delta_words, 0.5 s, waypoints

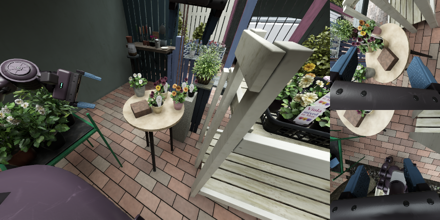R 54 35 297, -8 96 27, 98 12 -14, 65. L -261 224 347, 84 49 24, -30 77 -56, 94. Camera 1240, 0 67 74, 100 0 0

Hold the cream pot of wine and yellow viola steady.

R left 1 up 15 away 31 tipaway 5 ccw 7 tipleft 1 close 10 L right 20 down 58 away 19 tipnear 6 ccw 22 tipright 20
